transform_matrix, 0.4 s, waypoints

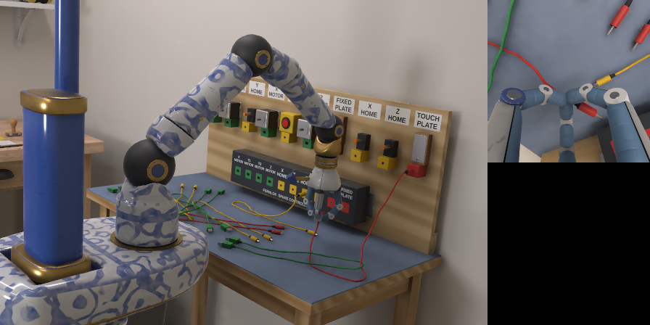R 563 -74 69, 1 1 -100, 87 50 2, 1, tips 0 -11 131, 7 0 134, -7 0 134. Base. Camera -678 -1105 582, 66 72 -23, 75 -66 7
matrix: -0.498 0.867 0.013 0.563 0.867 0.498 0.012 -0.074 0.004 0.017 -1.000 0.069; gripper: 0.001; thumb: 0.000 -0.011 0.131; index: 0.007 0.000 0.134; middle: -0.007 0.000 0.134
base: 0.000 0.000 0.000

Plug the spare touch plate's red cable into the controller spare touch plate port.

matrix: -0.187 0.979 0.080 0.574 0.982 0.187 0.012 -0.017 -0.003 0.081 -0.997 0.089; gripper: 0.000; index: -0.004 -0.002 0.128; middle: 0.002 -0.001 0.129
